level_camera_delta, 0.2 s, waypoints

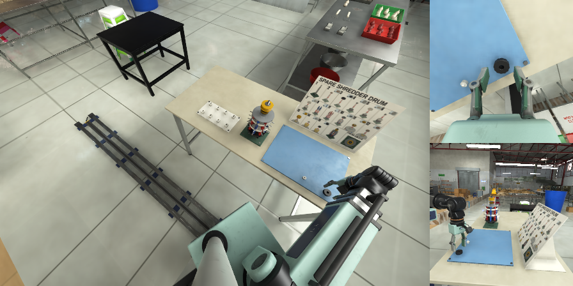R 581 737 140, 0 100 0, 38 0 -92, 50. Base. Camera 783, 0 87 49, 100 0 0

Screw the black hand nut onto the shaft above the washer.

R500530500500501500500 B500500500
